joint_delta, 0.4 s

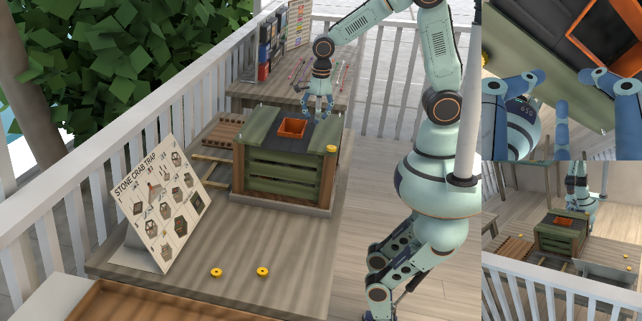R joints -5 6 117 0 50 86, 387 39 325, -1 1 -100, 17 -99 -1, 46, tips 0 -31 146, 27 16 146, -27 16 146. Torso joints 287. Base. Camera 248 1580 951, 23 -85 -47, -96 -27 3

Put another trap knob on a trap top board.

R633590384512527257501t500499500i500500500m501501500
